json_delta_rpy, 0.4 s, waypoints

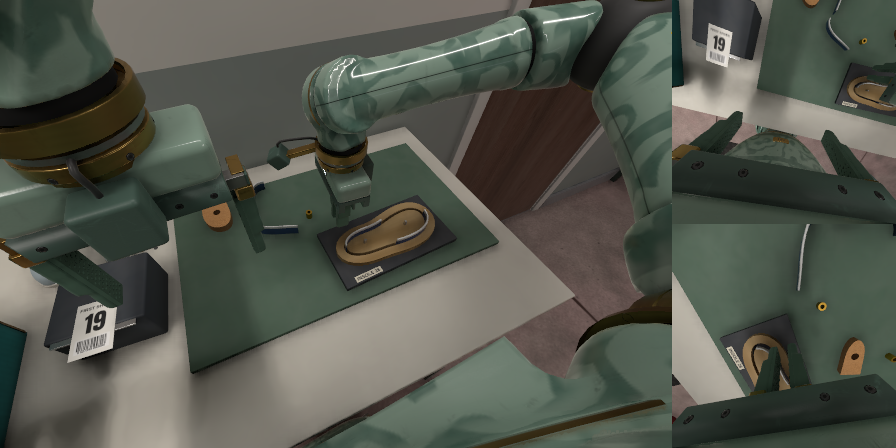R 434 -176 78, 0 0 -100, 99 -11 0, 12. L 322 27 242, 0 0 -100, 0 -100 0, 110. Camera 154 -33 455, 55 -27 -79, -44 -90 0

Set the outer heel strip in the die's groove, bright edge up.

{"right": {"position": {"x": 50.6, "y": 95.4, "z": -10.8}, "rotation": {"roll": 0.1, "pitch": -0.1, "yaw": -13.2}, "grip": 0.20}, "left": {"position": {"x": 0.7, "y": 0.5, "z": -0.2}, "rotation": {"roll": -0.1, "pitch": 0.0, "yaw": 0.0}}}
